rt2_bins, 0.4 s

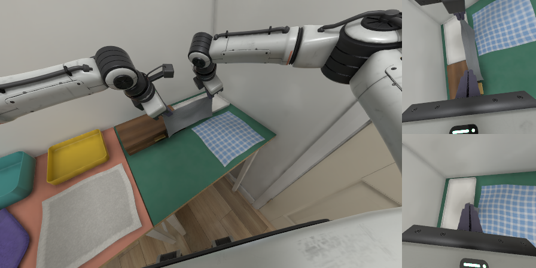R 652 -167 932, 50 -26 -83, -85 -36 -39, 2. L 571 22 932, 49 -25 -84, -85 -36 -39, 2. Base. Head -12 48. Camera 147 -16 1259, 65 -14 -74, -21 -98 0

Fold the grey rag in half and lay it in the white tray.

0 202 90 127 148 84 128 252 201 90 127 147 84 128 252 128 128 128 128 128
